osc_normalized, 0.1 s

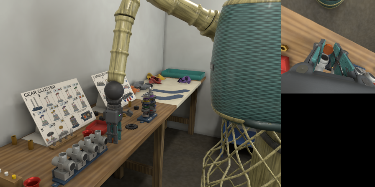R 620 24 96, 1 0 -100, 20 98 0, 27. Base. Camera 421 992 601, 8 -96 -28, -100 -9 2

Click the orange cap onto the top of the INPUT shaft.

[-0.023, -0.079, 0.082, 0.001, 0.002, -0.020, 0.98, 0.000, 0.000, 0.000]
